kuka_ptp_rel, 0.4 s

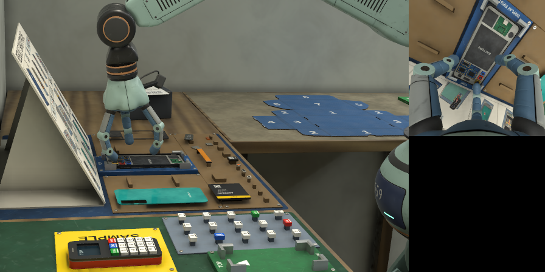R joints 3 49 64 -7 67 -96, 587 -56 43, -15 -11 -98, -12 99 -9, 75, tips 0 -45 147, 39 23 147, -40 23 146. Torso joints 274. Base. Camera 622 1274 435, -13 -96 -26, -99 12 6

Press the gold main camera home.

PTP_REL {A1 -0.02, A2 1.05, A3 -0.27, A4 -0.03, A5 -0.74, A6 0.11}
GRIP(75.1)
